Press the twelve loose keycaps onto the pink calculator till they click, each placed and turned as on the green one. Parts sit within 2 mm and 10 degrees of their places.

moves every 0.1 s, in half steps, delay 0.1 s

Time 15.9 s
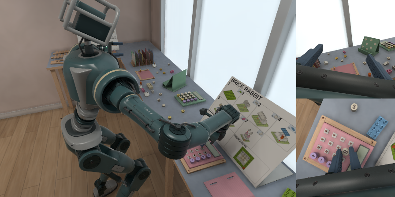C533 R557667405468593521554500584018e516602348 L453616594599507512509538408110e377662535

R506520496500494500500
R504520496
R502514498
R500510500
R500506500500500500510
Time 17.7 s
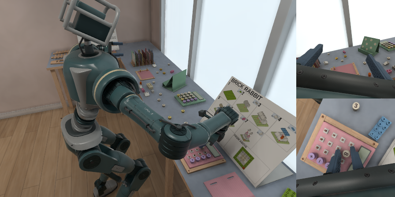C533 R557670405468592520552500585024e517603348 L453616594599507512509538408110e377662535

R500500500500500500476
hold
hold
hold
hold
hold
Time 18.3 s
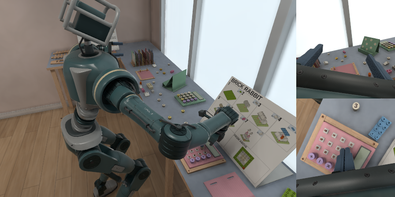C533 R557670405468593520552500585000e517603348 L453616594599507512509538408110e377662535

R500504500
R500510500
R498514500
R498514500
R498520498
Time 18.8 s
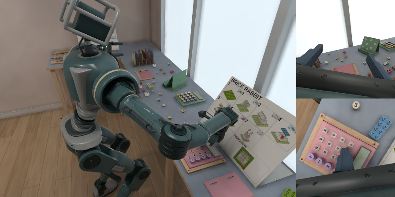C533 R557670405468593520552499585000e517603348 L453616594599507512509537408110e377662535

R496524498
R496524498
hold
hold
R496496504498502500500 L518506505500500500460
R493472516496506500500 L537514512500500500460
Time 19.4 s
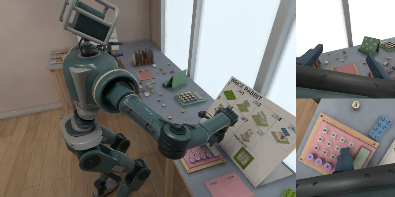C533 R557671405468593520553499585000e517603348 L453616594599507512509537408110e377662535

R480464551494520498500 L557524524500500500460
R466478584492534496531 L574534533498500502460
R459494604492544496500 L588542536494498508460
R457500610492552496500 L592548536489496519460
R455500612492556496500 L594556536477494531462e531468567
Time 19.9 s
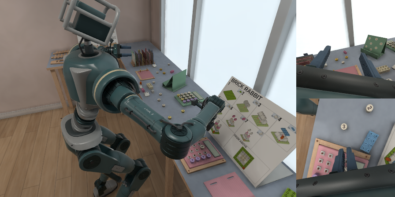C533 R548666424477595521574503567016e520607351 L472625602598512513508535407065e384660545

R453500612494558496500e538540544 L594560534470490543500e538452580
R455502612496562496500 L592564532466486552500e550440586
R455502610498564496500 L586568532464480556500e572438581
R455502610500562496500 L581572530467474558500e593446566
R455502610502560498500 L575576525471472557500e612454545
